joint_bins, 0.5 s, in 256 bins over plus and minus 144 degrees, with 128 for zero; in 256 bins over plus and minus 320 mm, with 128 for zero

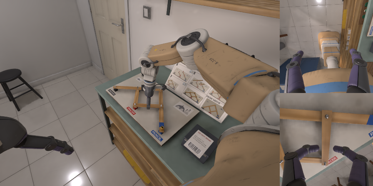R joints 90 36 -126 56 -59 19 -21, 461 -439 62, 0 0 -100, -72 70 0, 34, tips 0 -26 130, 0 25 130. L joints 128 2 -89 104 -81 37 -74, 284 48 350, -1 0 -100, 0 -100 0, 126, tips 0 75 146, 0 -74 147. Torso joints 580. Base. Head -40 42. Camera 82 -56 636, 56 -48 -67, -64 -77 0

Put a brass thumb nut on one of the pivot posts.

135 130 129 133 122 128 128 69 128 128 128 128 128 128 128 128 128 128 128 128 128 255 128 128 128 128 128 128 128 128 128 128 128 128
